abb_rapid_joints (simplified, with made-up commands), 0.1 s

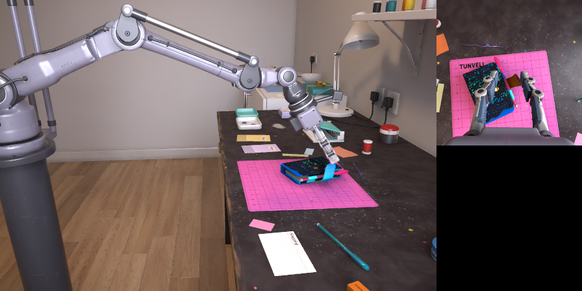R joints -6 69 113 -8 59 15, 778 55 91, 53 -6 -85, -12 -99 0, 46. Camera 462 -778 416, 2 94 -33, 100 -3 -2
MoveAbsJ [-6.2,68.9,112.7,-8.0,58.9,15.4], v10, fine, tool0;
g_MoveTo 46.1;

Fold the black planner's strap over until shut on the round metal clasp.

MoveAbsJ [-8.1,67.8,113.6,-8.9,59.2,17.6], v150, fine, tool0;
g_MoveTo 45.2;
